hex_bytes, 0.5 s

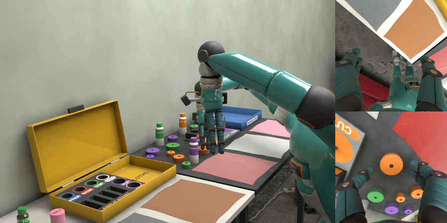R 137 552 1641, 0 100 0, 9 0 -100, 78, tips 0 -48 145, 12 48 147, -12 48 147. L 111 350 1061, 0 100 0, -9 0 100, 126, tips 0 75 145, 12 -74 147, -12 -74 147. Base. Camera 597, -1 24 97, 100 3 0

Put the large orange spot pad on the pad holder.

8007FD92180080080067D8007F98008007F97F38007F87F3800800800800800800000800800800800800800800800800800800800
